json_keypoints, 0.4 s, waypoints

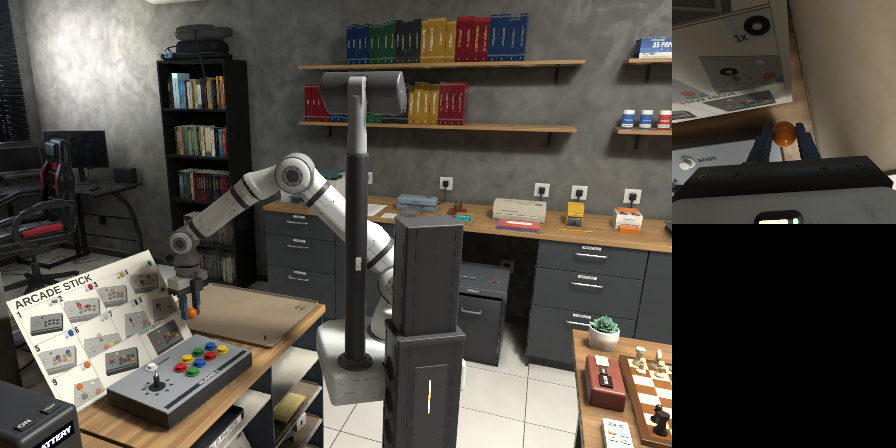R 218 578 903, 1 1 -100, 74 -67 0, 33. Base. Camera -1149 393 1533, 95 -17 -27, -18 -98 0
{"arm": {"points": [216.4, 576.9, 1022.6, 198.1, 595.6, 902.6, 237.2, 560.2, 902.7]}, "base": [0.0, 0.0, 0.000]}

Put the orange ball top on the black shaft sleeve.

{"arm": {"points": [76.4, 601.8, 1033.8, 67.7, 604.9, 913.7, 87.0, 599.6, 913.9]}, "base": [0.2, 0.0, 0.000]}
